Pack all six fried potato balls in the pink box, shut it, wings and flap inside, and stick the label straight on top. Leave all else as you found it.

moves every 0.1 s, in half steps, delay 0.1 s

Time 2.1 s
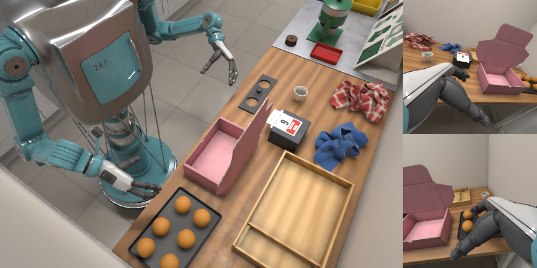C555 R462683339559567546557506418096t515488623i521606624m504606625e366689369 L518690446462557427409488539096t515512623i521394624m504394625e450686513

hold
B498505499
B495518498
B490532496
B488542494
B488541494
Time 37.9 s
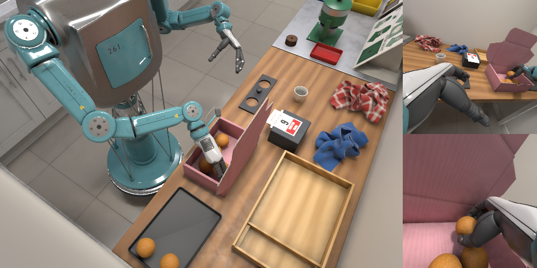C555 R520717359528594483527475407046t515516624i521577625m504578625e430665370 L526690464460557428409487540096t515512623i521394624m504394625e459686532

R502514498497498504500
R500504500500500502500
R500502500
hold
hold
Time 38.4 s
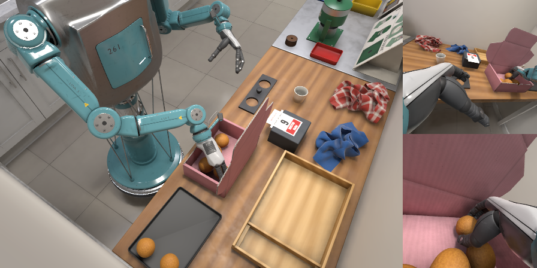C555 R520719359527595482528475407046t515516624i521577625m504578625e431665372 L526690464460557428409487540096t515512623i521394624m504394625e459686532

Rm500499500
Rt500502500i500500501m500500501
Rt500498500i500503500m500503500
Rt500495500i500504500m500504500
Rt500495500i500504500
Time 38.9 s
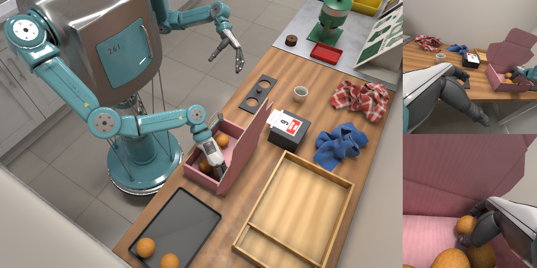C555 R520719359527595482528475407051t515514624i522580625m504580625e431665372 L526690464460557428409487540096t515512623i521394624m504394625e459686532

hold
hold
hold
R498494500500500498500
R493458503504500491500
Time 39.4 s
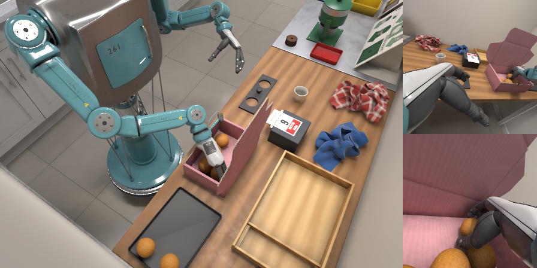C555 R520719358527595482528475407056t515511624i522582625m504582625e430665371 L526690464460557428409487540096t515512623i521394624m504394625e459686532

R489420504505500481500
R485398503507500475500e462488451
R482402499509502475500e465488455
R473428481508512477500e466494465
R465460459507522481500e466502476
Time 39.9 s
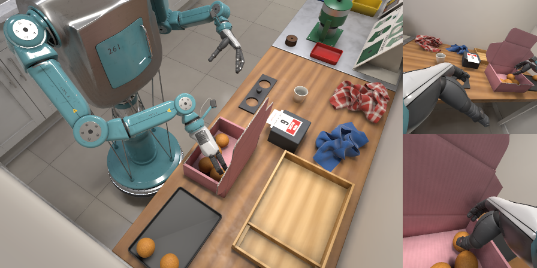C555 R517697359544589487522475406056t515511624i522582625m504582625e421663361 L526690464460557428409487540096t515512623i521394624m504394625e459686532

R457488444505530485500e466508484
R454504437504534489500e468510488
R455510435506534489500e471510491
R455510433506534489500e471508491
R453510433504534489500e473506493
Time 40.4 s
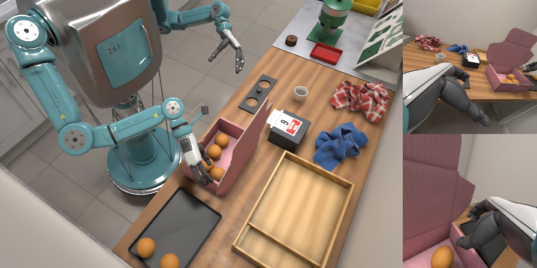C555 R504696341550583477489480403056t515511624i522582625m504582625e413665357 L526690464460557428409487540096t515512623i521394624m504394625e459686532

R455510435504534489500e477506494
R455508435506534489500e479504494
R455510433506534491500e481504495
R453510431504536491500e483502495
R455510433504536489500e487502496
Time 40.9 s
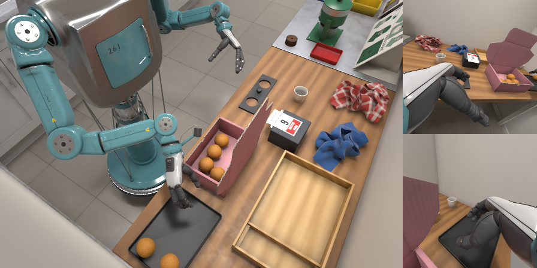C555 R493698325550580467460487409056t515511624i522582625m504582625e407666356 L526690464460557428409487540096t515512623i521394624m504394625e459686532

R455510435504534489500e487500496
R455510433506534489500e489500494
R455510431506534489500e493498495
R458514429504534489500e497496495
R461520424498532489500
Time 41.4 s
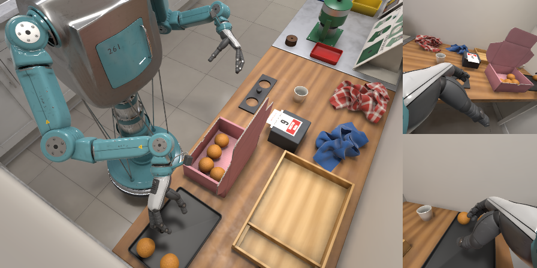C555 R481701307546577455433497426056t515511624i522582625m504582625e404666354 L526690464460557428409487540096t515512623i521394624m504394625e459686532

R465526421494528489500
R476524441495518491500
R488516465497510495500
R497506485
hold
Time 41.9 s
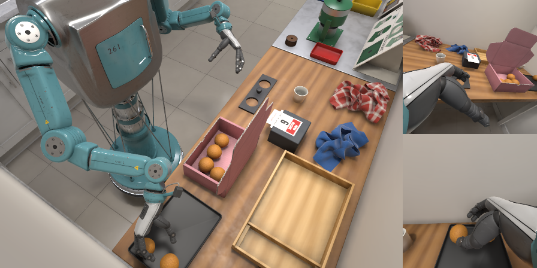C555 R474706291542572445420500439056t515511624i522582625m504582625e406665354 L526690464460557428409487540096t515512623i521394624m504394625e459686532

hold
hold
R508528487498500500500t500496500i500504500m500505500
R517556473
R522562469
R519548475t500498500
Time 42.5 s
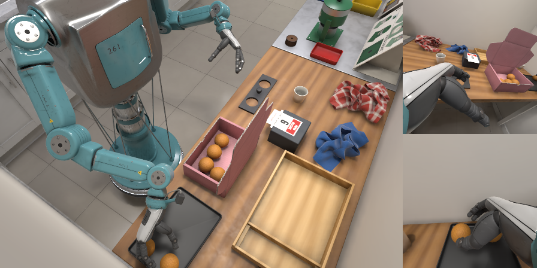C555 R477715287542572444420500440064t515508624i522586625m504587625e413665357 L526690464460557428409487540096t515512623i521394624m504394625e459686532

R513530484
R507514493
R502506498
hold
hold
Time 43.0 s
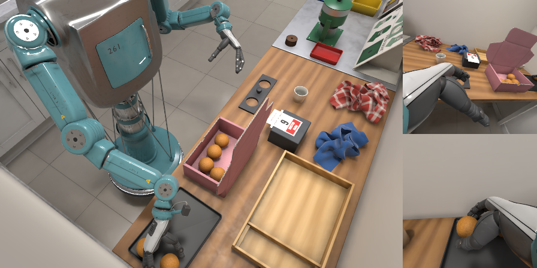C555 R479719285542572444420500439065t515507624i522586625m504587625e419664359 L526690464460557428409487540096t515512623i521394624m504394625e459686532

hold
hold
R500502498
hold
R500502498m499501500
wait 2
Rt500503500i500497500m500498501
Rt500508500i500492500m500492501
Rt500512500i500488500m500488500
Rt500511500i500488500m500488500
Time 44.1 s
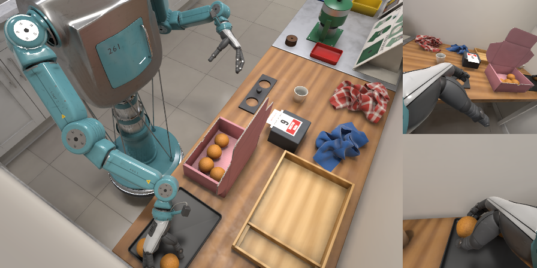C555 R479719284542572444420500439054t515512624i522581625m504581626e419663360 L526690464460557428409487540096t515512623i521394624m504394625e459686532

Rt500509500i500495500m500494500
Rt500499500i499499500m500499500
Rt500504499i499496499m500497499
hold
R501494504
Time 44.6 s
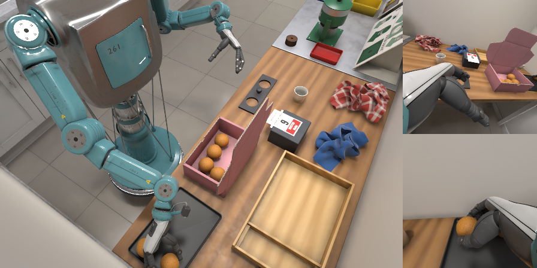C555 R479719284542572444420500439045t515515624i521574625m504575626e419663360 L526690464460557428409487540096t515512623i521394624m504394625e459686532

R504462521504500499500
R506430544510498500500e454502473
R508422567516496501500
R512434581518496501500
R514444590520496502500
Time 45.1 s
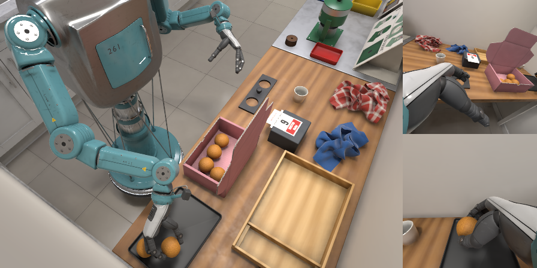C555 R481705297543576452422506438044t515515624i521574625m504575626e411665356 L526690464460557428409487540096t515512623i521394624m504394625e459686532

R515452596522494502500
R517458599522494502500e509502506
R519462599522494502500
R519466599522492502500
R523468600522490502500e526488503
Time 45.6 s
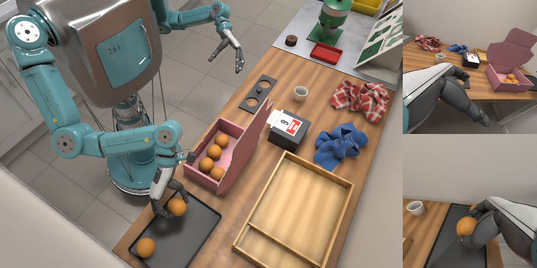C555 R486693326545585473426518435044t515515624i521574625m504575626e413666358 L526690464460557428409487540096t515512623i521394624m504394625e459686532

R521476585518492501500e520446465
R517482566514494502500e516432454
R511486555512494502500e517440464
R517488562511488504500e523460486
R528490572508480503500e530478503
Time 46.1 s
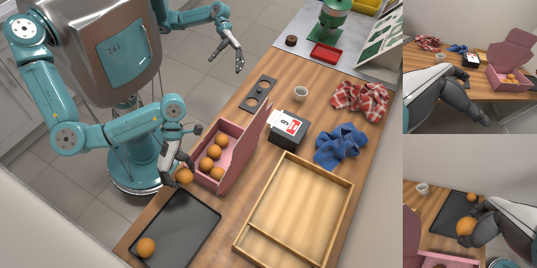C555 R491689345545588486432524431044t515515624i521574625m504574626e418653351 L526690464460557428409487540096t515512623i521394624m504394625e459686532

R536498561499472504500e528488511
R536508529489468504500
R533516500481470503500
R531520487480470500500
R532516493480468500500
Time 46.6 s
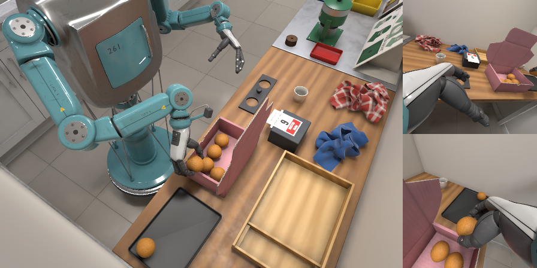C555 R499692350546588487450514414044t515515624i521574625m504574626e423651353 L526690464460557428409487540096t515512623i521394624m504394625e459686532

R533510506482468501500
R538504527485466503500
R543500546489464504500e525490510
R545498557491464505500e530488514
R547498557493464505500e529490517
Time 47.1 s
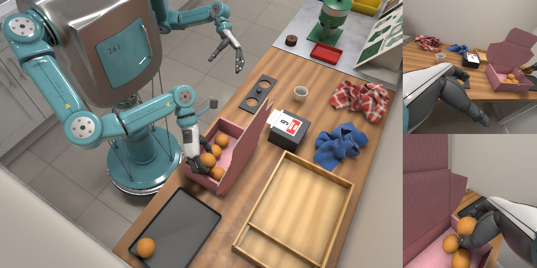C555 R510693358547588491479500402044t515515624i521574625m504574626e428650355 L526690464460557428409487540096t515512623i521394624m504394625e459686532

R546500551491464505500e527492519
R542504540489466504500e522492516
R541510534487466504500e518494513
R541510532487464504500e516494511
R534508526489470502500e512496510
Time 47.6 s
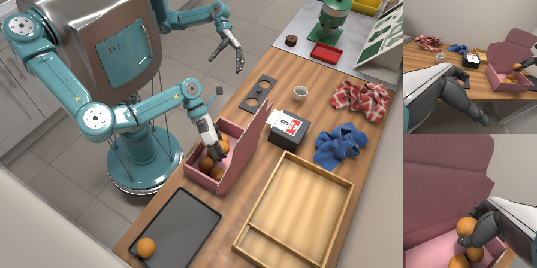C555 R522695369545589497515489402044t515515624i521573625m504574626e434648359 L526690464460557428409487540096t515512623i521394624m504394625e459686532

R521504520494482501500e509496508
R510502510498490500500
hold
R500500500
hold
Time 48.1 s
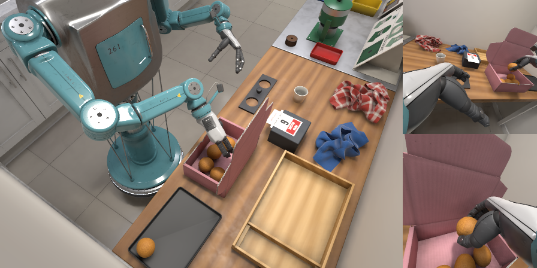C555 R525696371545589498521487403044t515515624i521573625m504574626e435647360 L526690464460557428409487540096t515512623i521394624m504394625e459686532

hold
hold
R506534499498500510500
R511568498495500519500
R514582500494500523500
R512576500494500521500
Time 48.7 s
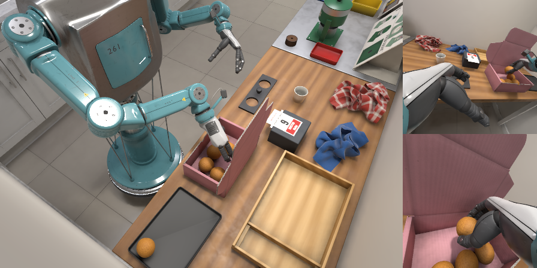C555 R526709371533594495523487403044t515515624i521573625m504574626e439650367 L526690464460557428409487540096t515512623i521394624m504394625e459686532

R508564499495500519500e527510552
R506548499496500513500e525508543
R506530499497502508500e515504529
R502518500499500504500e509504518
R500504500500500502500e503500507
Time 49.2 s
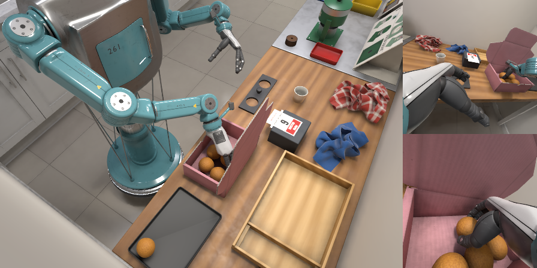C555 R528719371524597492524487404044t515515624i521573625m504574626e444653377 L526690464460557428409487540096t515512623i521394624m504394625e459686532

hold
R500502500
hold
hold
hold
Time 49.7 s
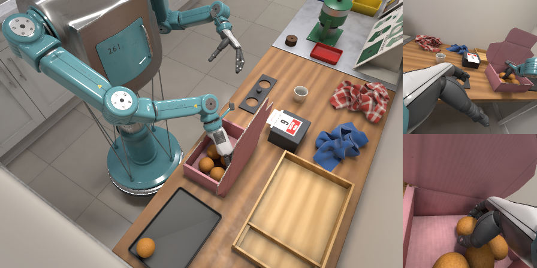C555 R527719371523597492524487404044t515515624i521573625m504574626e444653377 L526690464460557428409487540096t515512623i521394624m504394625e459686532

Re493516505
Re486532512
R500500500e483538517
Re484538522
Re483536525
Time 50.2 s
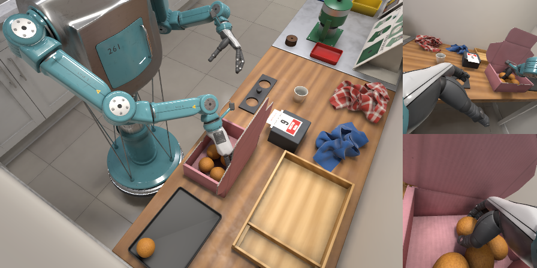C555 R527719371523597493524487404044t515515624i521573625m504574626e441660381 L526690464460557428409487540096t515512623i521394624m504394625e459686532

Re485534530
Re486532532
Re488528534
Re489526537
Re491522539
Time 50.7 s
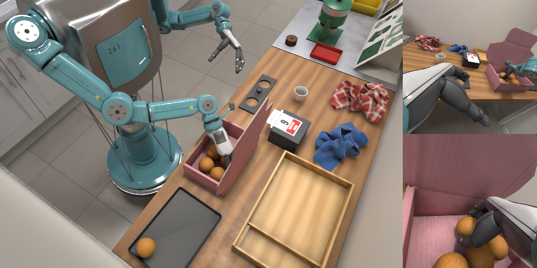C555 R528719371523597493524487404044t515515624i521573625m504574626e438667389 L526690464460557428409487540096t515512623i521394624m504394625e459686532

Re494518533
hold
hold
hold
hold
Rt501503500i500499500m500499499
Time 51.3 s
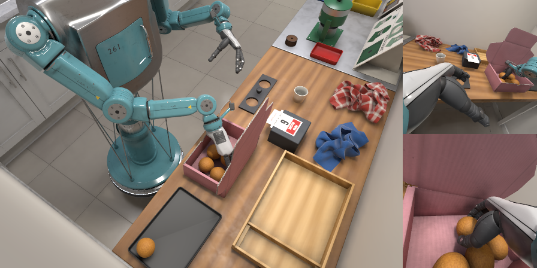C555 R527719371523597492524487404044t515515624i521573625m504574626e437670393 L526690464460557428409487540096t515512623i521394624m504394625e459686532

Rt501500500i500504500m500503500
Rt500497500i500508500m500507500
Rt500496500i500508500m500507500
Rm500505500
Ri500502500
